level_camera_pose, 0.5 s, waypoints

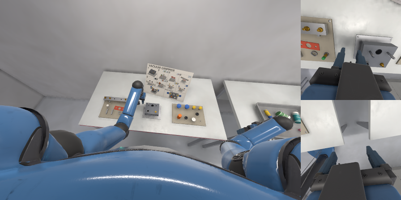R 690 744 169, 0 100 0, 99 0 -10, 94. L -87 778 448, 0 100 0, 98 0 -21, 36. Base. Head 6 59. Camera 894, 0 86 51, 100 0 0
R672686292500600500599500490094 L478695362500600500598500479036 B500500500 E500500

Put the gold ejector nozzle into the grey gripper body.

L454702349500600500598500479037
